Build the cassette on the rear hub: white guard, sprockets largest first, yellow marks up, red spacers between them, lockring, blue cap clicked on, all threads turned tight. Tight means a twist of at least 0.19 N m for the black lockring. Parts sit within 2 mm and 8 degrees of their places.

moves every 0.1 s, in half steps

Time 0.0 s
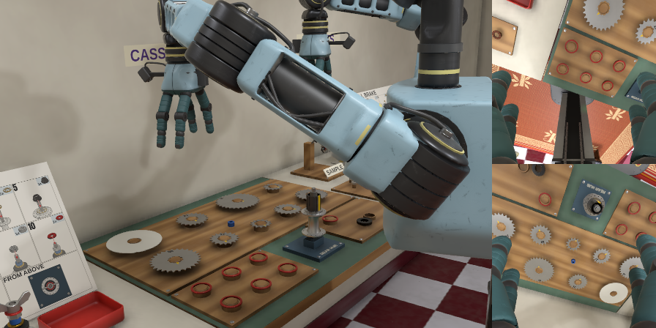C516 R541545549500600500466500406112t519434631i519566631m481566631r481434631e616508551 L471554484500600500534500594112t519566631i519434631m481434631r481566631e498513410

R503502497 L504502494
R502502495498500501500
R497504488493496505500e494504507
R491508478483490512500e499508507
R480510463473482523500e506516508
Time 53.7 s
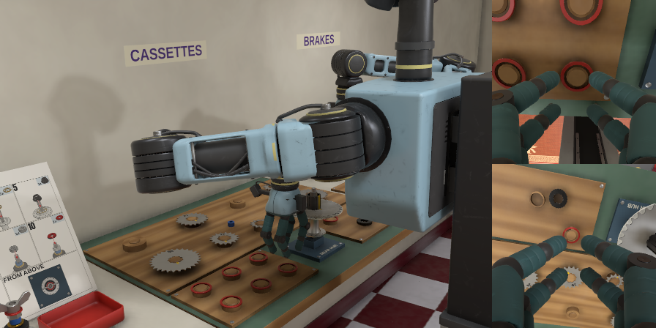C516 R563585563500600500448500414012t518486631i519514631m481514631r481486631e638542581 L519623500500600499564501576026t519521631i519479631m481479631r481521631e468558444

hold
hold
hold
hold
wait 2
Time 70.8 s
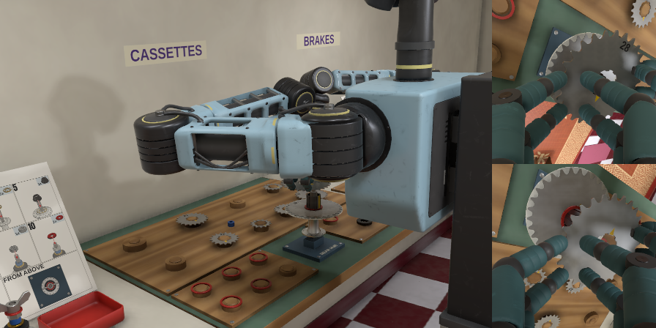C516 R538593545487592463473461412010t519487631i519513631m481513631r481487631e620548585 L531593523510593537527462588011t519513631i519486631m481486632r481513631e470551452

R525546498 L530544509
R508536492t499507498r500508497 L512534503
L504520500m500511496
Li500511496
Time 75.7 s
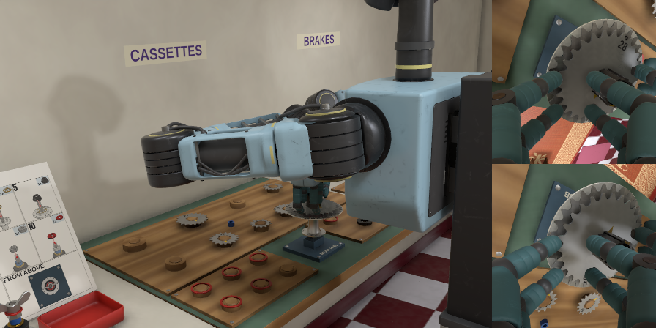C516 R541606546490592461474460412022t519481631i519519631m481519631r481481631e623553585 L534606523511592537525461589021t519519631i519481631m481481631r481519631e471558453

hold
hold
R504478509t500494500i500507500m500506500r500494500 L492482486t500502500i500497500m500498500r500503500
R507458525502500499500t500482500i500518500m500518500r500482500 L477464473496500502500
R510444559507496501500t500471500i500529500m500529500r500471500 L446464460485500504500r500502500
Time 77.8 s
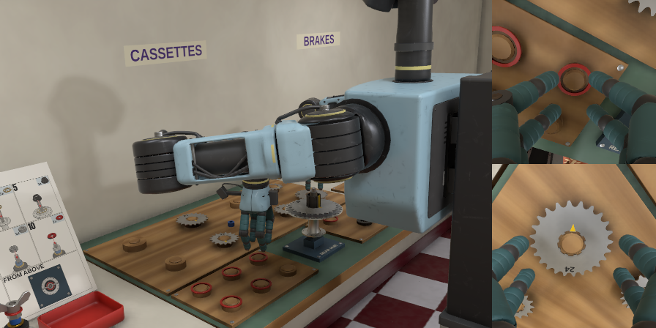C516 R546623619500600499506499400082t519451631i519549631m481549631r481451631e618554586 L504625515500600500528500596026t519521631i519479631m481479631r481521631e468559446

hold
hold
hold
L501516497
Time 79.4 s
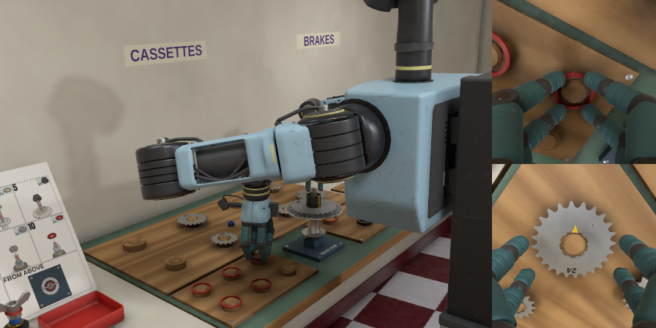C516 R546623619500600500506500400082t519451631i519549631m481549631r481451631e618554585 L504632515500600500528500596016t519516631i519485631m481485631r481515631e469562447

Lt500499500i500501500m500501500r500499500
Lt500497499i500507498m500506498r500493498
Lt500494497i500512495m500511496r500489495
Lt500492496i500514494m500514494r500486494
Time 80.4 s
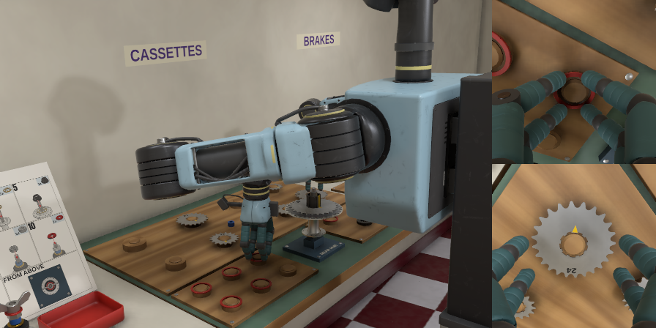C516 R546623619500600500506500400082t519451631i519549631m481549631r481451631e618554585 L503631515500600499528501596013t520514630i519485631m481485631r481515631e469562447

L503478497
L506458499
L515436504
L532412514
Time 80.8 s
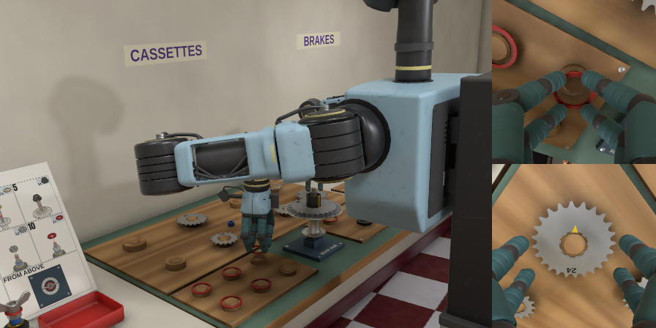C516 R546623619500600500506500400082t519451631i519549631m481549631r481451631e618554585 L504625515500600500527500596013t520514630i519485631m481485631r481515631e469559447

L549394527
L565388535
L575388542
L584396544
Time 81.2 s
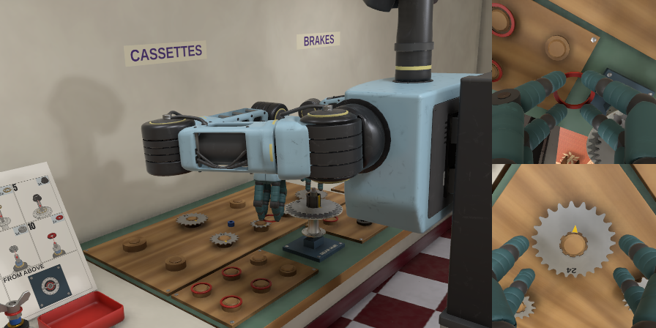C516 R546623619500600500506500400082t519451631i519549631m481549631r481451631e618554585 L513607520500600500527500596013t520514630i519485631m481485631r481515631e471552456

L591404550
L602422554
R502500495 L605444557
L590482548
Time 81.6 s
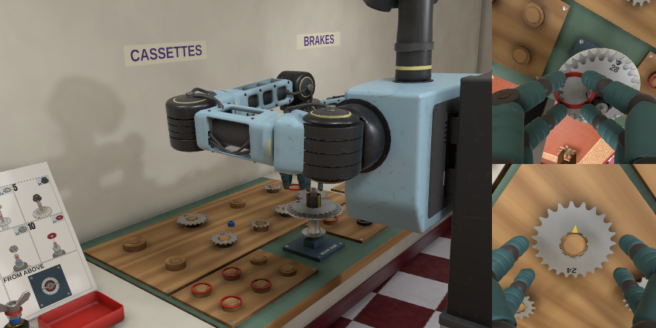C516 R546623619500600500506500400082t519451631i519549631m481549631r481451631e618554585 L529593530499600499528501596013t520514630i519485631m481485631r481515631e481545471

L567516534
L538542518
L518550506
L506538498
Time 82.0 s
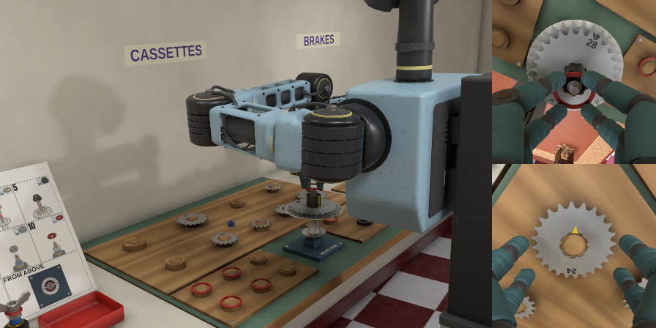C516 R546623619500600500506500400082t519451631i519549631m481549631r481451631e618554585 L538597535500600499528501596013t520514630i519485631m481485631r481515631e487547478

hold
hold
hold
hold
hold
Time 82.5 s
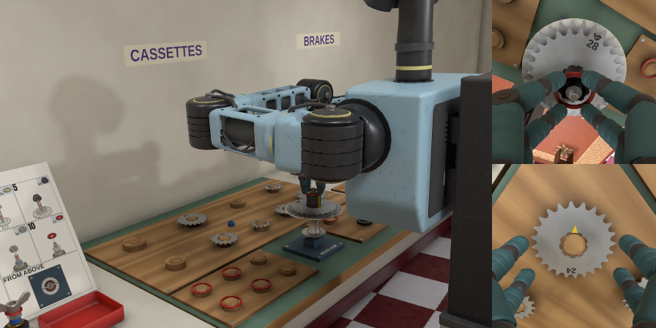C516 R546623619500600500506500400082t519451631i519549631m481549631r481451631e618554585 L538600535500600499528501596013t520514630i519485631m481485631r481515631e487548478

R500514496 L500504496
R500528496 L502508495
R502538495
R503538497 L502508495
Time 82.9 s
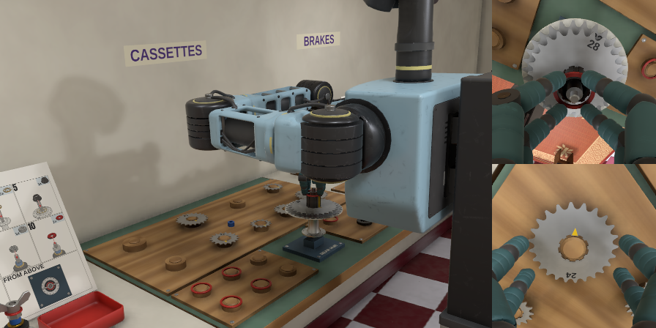C516 R546627619500600500506500400082t519451631i519549631m481549631r481451631e617556585 L538600534500600499528501596013t520514630i519485631m481485631r481515631e486548478

R503528497
R502518495 L505504496
L504502498
Rt500506500i500494500m500495500r500506500 L504502500
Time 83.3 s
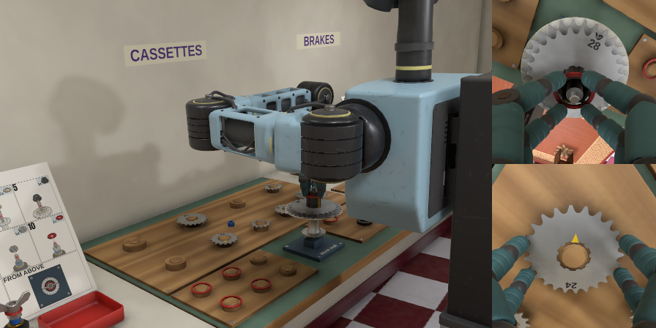C516 R546630619500600500506500400083t519451631i519549631m481549631r481451631e616557585 L538601534500600500528501596013t520514630i519485631m481485631r481515631e487548478

Rt500512500i500488500m500489500r500512500 L500502500
Rt500512500i500488500m500501500r500512500 L497502499
Rt500503500i500494500m500495500r500506500 L497502497
Rt500505500i500491500m500491500r500508500 L496502495
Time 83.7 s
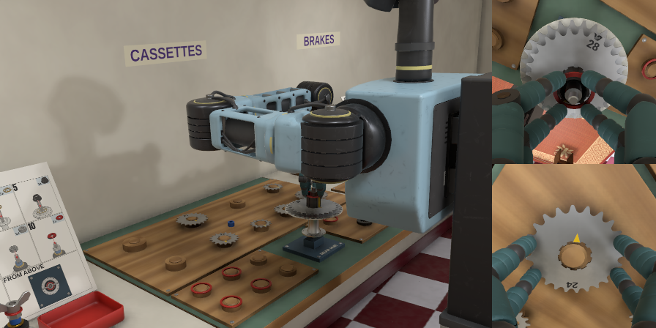C516 R546630619500600500506500400070t519458631i519544631m481546631r481458631e616557585 L538601535500600499528501596013t520514630i519485631m481485631r481515631e487549478

Rt500508500i500486500m500485500r500512500 L499502494
L501504493
L502506495
L503508497
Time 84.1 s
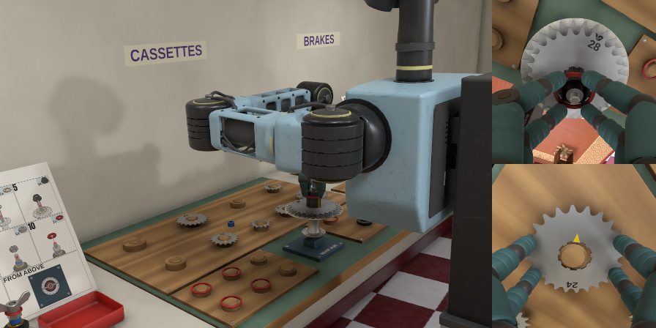C516 R546630619500600500506500400070t519458631i519544631m481544631r481458631e616557585 L538601534500600500527500596013t520514630i519485631m481486631r481515631e486549478

hold
L501504497
hold
hold
L501512497
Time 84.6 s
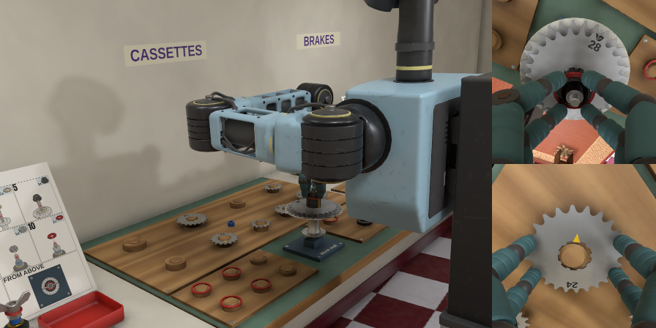C516 R546630619500600500506500400070t519458631i519544631m481544631r481458631e616557585 L538602534500600500528500596013t520514630i519485631m481486631r481515631e486549478

L501524497
L501534497
L500536496t499493498
L500528496t499496498i500510496m500509496r500490496
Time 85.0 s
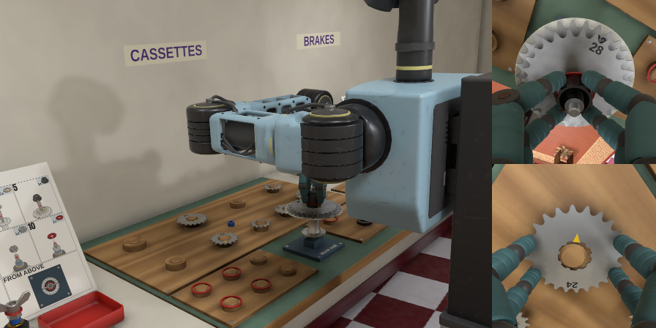C516 R546630619500600500506500400070t519458631i519544631m481544631r481458631e616557585 L538606534500600499528501596013t520514630i519485631m481486631r481515631e487551478

Lt499501500i500502499m500501499r500499499
Lt499505501i500496500m500495500r500504500
L501504497t499505501i500495500m500494500r500505500
Lt499505501i500494500m500493501r500505500
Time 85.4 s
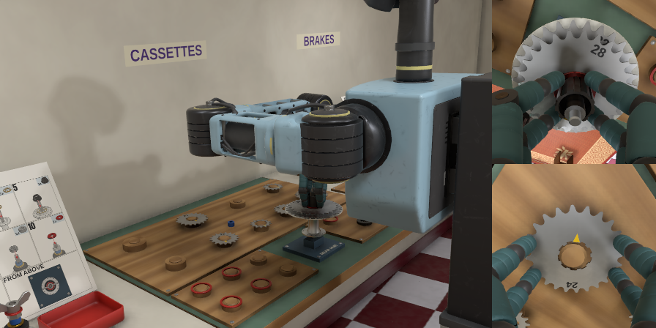C516 R546630619500600500506500400070t519458631i519544631m481544631r481458631e616557585 L538608534500600500528500596019t519518631i519483631m481483631r481518631e486552478

Lt499502500i500497500m500497500
Lr500501500
hold
L501500497
L501498497t500502500i500498500m500498500r500501500
L501496497
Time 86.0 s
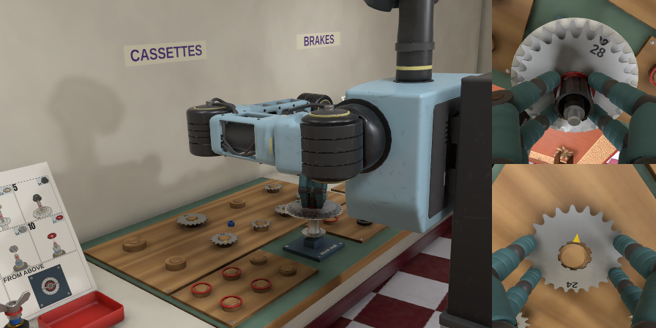C516 R546630619500600500506500400070t519458631i519544631m481544631r481458631e616557585 L538608534500600500528500596026t518521631i519479631m481479631r481521631e487552478

L501494497
Lr500501500
hold
hold
hold
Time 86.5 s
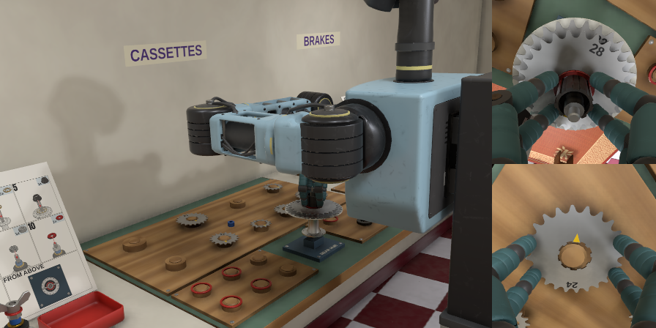C516 R546630619500600500506500400070t519458631i519544631m481544631r481458631e616557585 L538607534500600500528500596028t518522631i519478631m481478631r481522631e487551478

R503500497 L500476496
R503496497 L499448494t500499500i500502500m500501500r500498500
R503488497 L492424482i500501500r500499500
R501478493 L480422463
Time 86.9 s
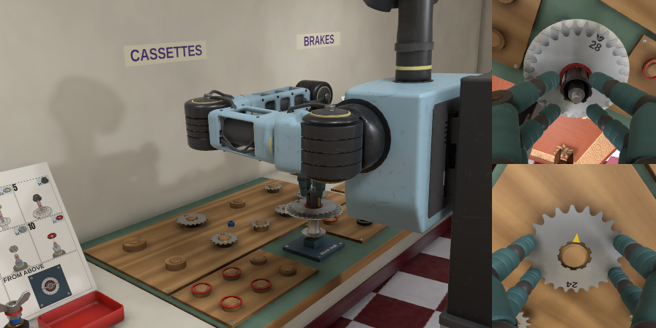C516 R546630619500600500506500400070t519458631i519544631m481543632r481457631e617557585 L537598533500600500528500596026t518521631i519479631m481479631r481521631e486548478

R499458478500502500500 L460448432r500501500
R498442460500504500500 L439482404
R496430430500512500500 L429520389500500500500
R493424403500520500500 L424544384
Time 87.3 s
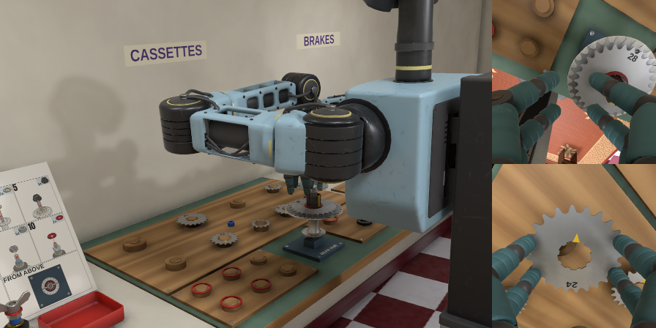C516 R545620612500600500502500400070t519458631i519544631m481543632r481457631e619554585 L527595519500600501528499596026t518521631i519479631m481479631r481522631e477546466

R492426384500526500500 L426562388
R491428373500530500500e492478501 L430572393e454536376
R492434369499534498500e481478502 L433580394e465534372
R491436367497536499500 L435584395e477534371
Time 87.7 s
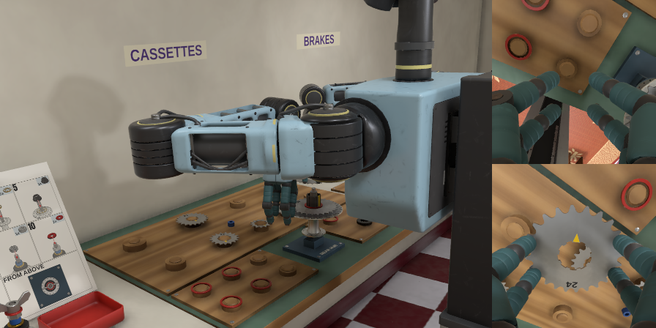C516 R543608592499600501485501401070t519458631i519544631m481543632r481457631e623550585 L515607502500600501528499596026t518521631i519479631m481479631r481522631e468551445

R490440365497538499500 L439586393e486530367
R489442363497538499500 L445586397e498528373
R491446362497538499500 L457578414e505526395
R490450361497538499500 L468568435
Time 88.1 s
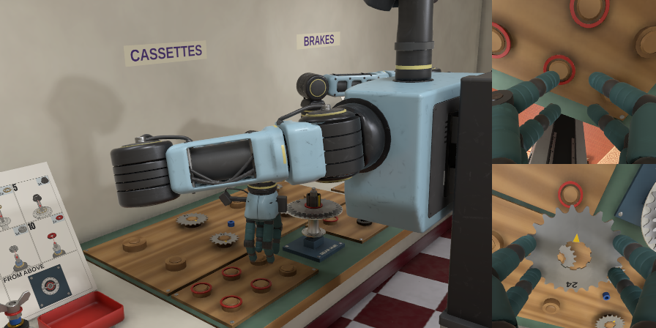C516 R541599570500600501464501407070t519458631i519544631m481543632r481457631e619547585 L506620487500600501528499596026t518521631i519479631m481479631r481522631e466556423

R490454361497538499500 L482546462
R490462359497536499500 L493526479
R490472359498532501500e407480492
R490484361498528501500e406480488
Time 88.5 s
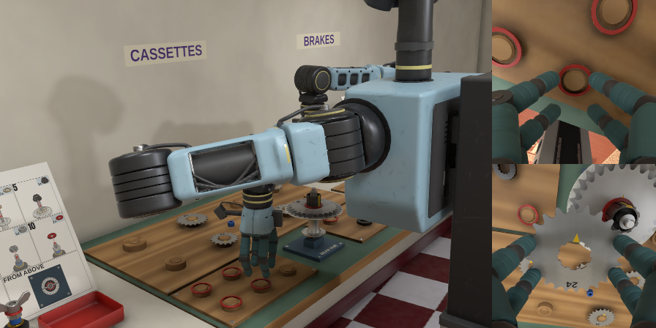C516 R539593548500600501446501416070t519458631i519544631m481543632r481457631e608544585 L504625484500600500528500596026t518521631i519479631m481479631r481522631e467558417

R494504383498520501500
R497524412
R500542450497504499500
R502548475 L503500501
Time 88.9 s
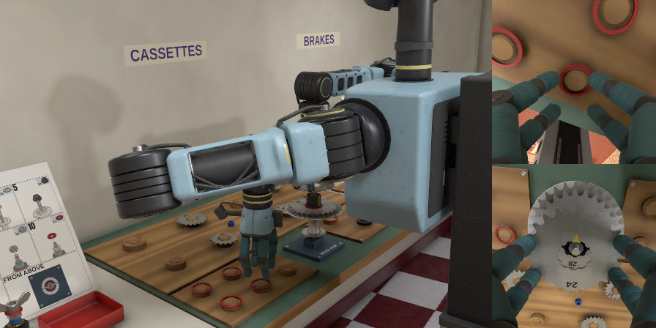C516 R538596535500600501441501420070t519458631i519544631m481543632r481457631e597543584 L504625483500600500528500596026t518521631i519479631m481479631r481522631e467558417

R502536490
R503520497
hold
hold
hold
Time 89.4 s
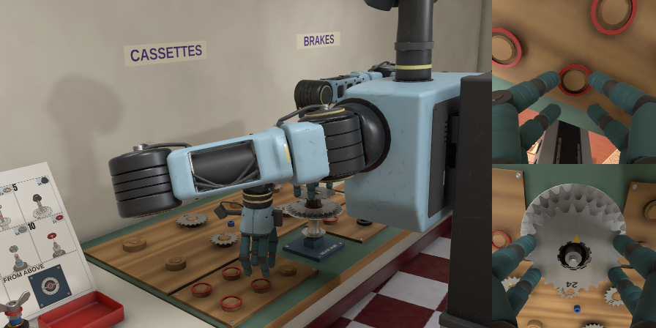C516 R538600534500600500441500419070t519458631i519544631m481543632r481457631e596545584 L504625484500600500528500596026t518521631i519479631m481479631r481522631e467558417

hold
hold
R502500499 L504502500
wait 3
R502504499 L503516497
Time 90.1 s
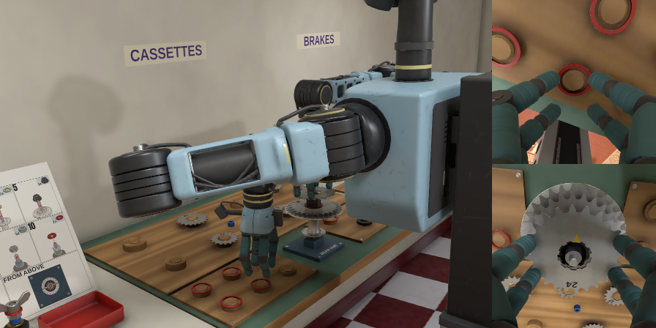C516 R538600534500600500441500419070t519458631i519544631m481543632r481457631e597545584 L504625484500600500528500596026t518521631i519479631m481479631r481522631e467558417

R503506501 L503530497
R503508501501500502500 L503538497
R502508499 L503538497
R503506497 L504528498
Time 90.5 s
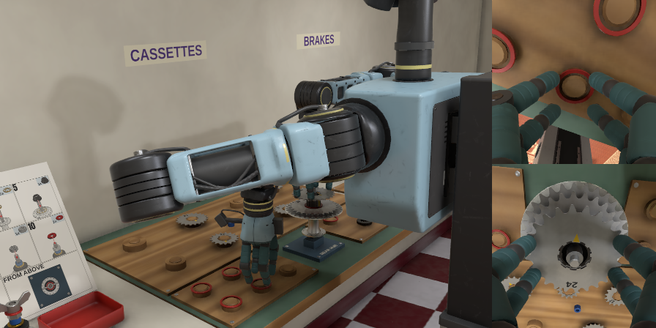C516 R538601535499600500441500419070t519458631i519544631m481543632r481457631e597546584 L504630484500600500528500596026t518521631i519479631m481479631r481522631e467560418

R505504496 L504518498
R506502498
R505502502 Lt500495500i500505500m500505500r500494500
R503502503 Lt500490500m500510500r500490500
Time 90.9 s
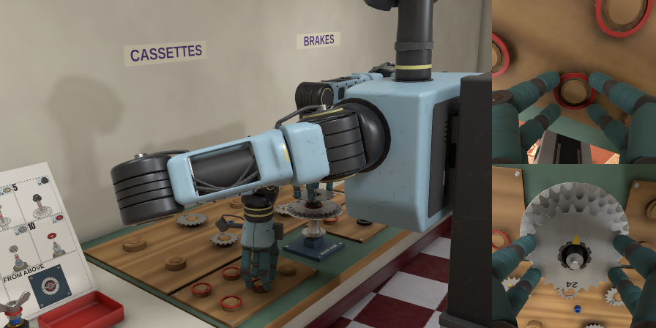C516 R538601535499600500441500419070t519458631i519544631m481543632r481457631e597546584 L504632484500600500528500596024t518520631i519480631m481480631r481521631e467561418

R499502503 Lt500495500i500505500m500504500r500495500
R497502499 Lt501495500i500505500m500505500r500494500
R498502496 Lt501500500i500505500m500500499
R499502494 Lt500498499i500502499m500503499r500497499
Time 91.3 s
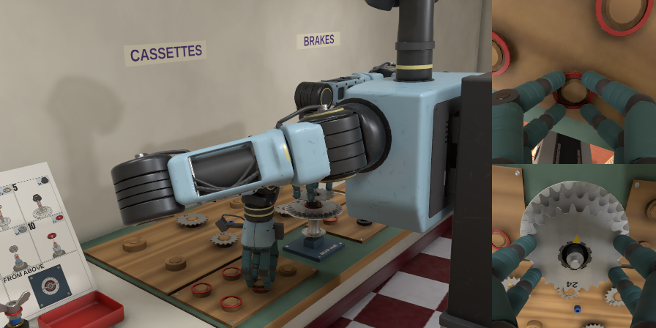C516 R538601535499600500441500419070t519458631i519544631m481544632r481458631e597546584 L505632484500600500528500596014t519514631i519484632m481484631r481514632e467561418

R501504493 Lt500496498i500507497m500507497r500493497
R503506497 Lt500492497i500511495m500512496r500488495
R504506498 Lt500494498i500509497m500510497r500490496
hold
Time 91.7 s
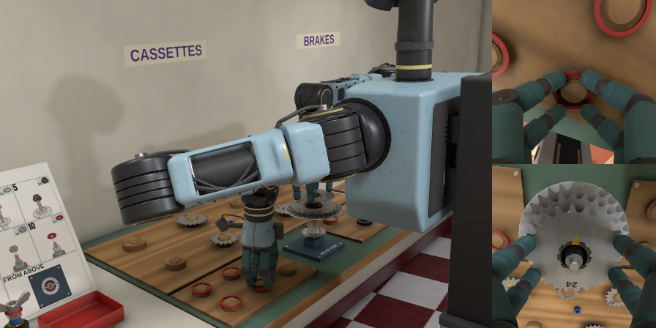C516 R538602535499600500441500419070t519457631i519544631m481543632r481457631e597546584 L504632484500600500528500596013t519514631i519484631m481484631r481514631e467561418

Li500510496m500511496
R504502498 Li500509496m500510496
hold
Lm500510497
Li500509497
R501506497
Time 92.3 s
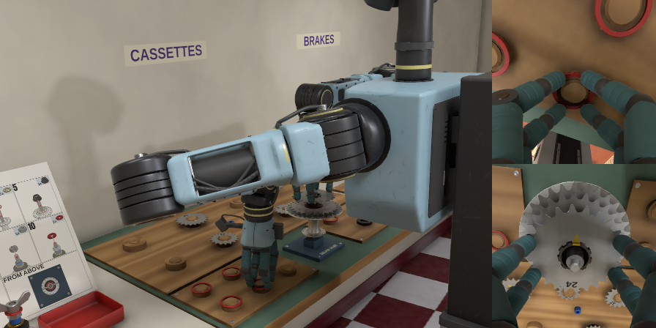C516 R538602535499600500441500419070t519457631i519544631m481543632r481457631e597546584 L504632484500600500528500596013t520514631i519484631m481484631r481514631e467561418

R501516497
R501524497
R504530498
R502526499t500507500i500488500m500489500r500511500
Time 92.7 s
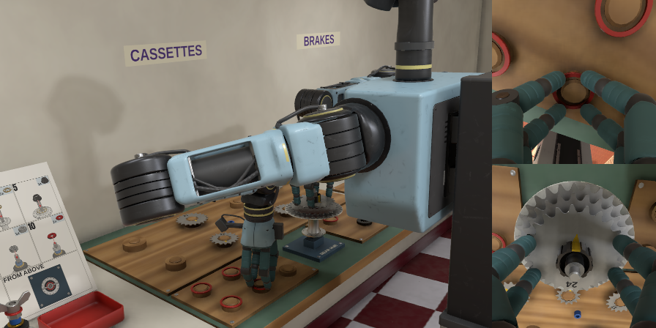C516 R538606535499600500441500419070t519457631i519544631m481543632r481457631e597548584 L504632484500600500528500596013t520514631i519484631m481484631r481514631e467561418

Rt500502500i500494500m500495500r500505500
Rt500497500i500502500m500502500r500497500
Rt500495500i500504500m500505500r500495500
Rt500494500i500505500m500505499r500494500
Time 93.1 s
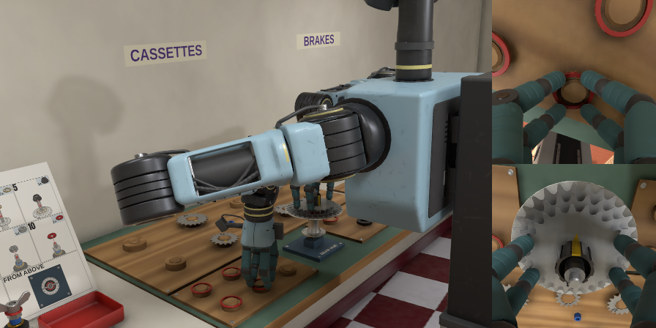C516 R538607535499600500441500419075t519454631i519545631m481545632r481455632e597549584 L504632484500600500528500596013t520514631i519484631m481484631r481514631e467561418

Rt500496500m500505499
Rt500499500r500498500
Rm500501500
Ri500501499
R503500497m500499500
R503498497t500498500i500502500m500501500r500498500
R503496497
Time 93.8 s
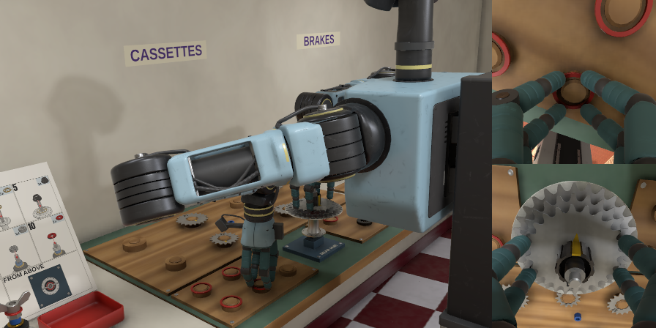C516 R538607535499600500441500419081t519452631i519549631m481548631r481452632e597549584 L504632484500600500528500596013t520514631i519484631m481484631r481514631e467561418

R502496499
hold
R502498499
hold
